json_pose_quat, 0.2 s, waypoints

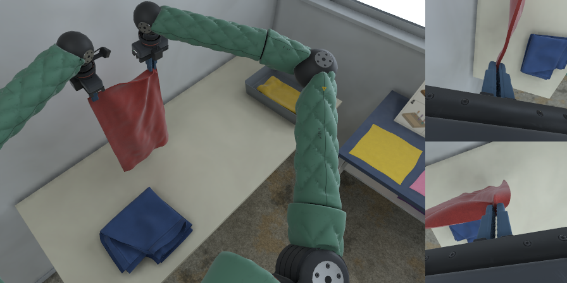R 884 -265 557, 23 3 -97, 12 -99 -1, 5. L 859 -43 560, 22 3 -97, -97 -12 -22, 3. Base. Camera 95 22 1219, 48 -33 -81, -57 -82 -1
{"right": {"position": [0.884, -0.265, 0.557], "rotation": [0.010, -0.992, -0.059, -0.115], "gripper": 0.005}, "left": {"position": [0.859, -0.043, 0.560], "rotation": [0.085, -0.746, 0.656, -0.074], "gripper": 0.003}, "base": [0.000, 0.000, 0.000]}

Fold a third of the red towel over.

{"right": {"position": [0.872, -0.299, 0.566], "rotation": [0.013, -0.991, -0.067, -0.119], "gripper": 0.006}, "left": {"position": [0.845, -0.078, 0.569], "rotation": [0.093, -0.751, 0.649, -0.077], "gripper": 0.000}}
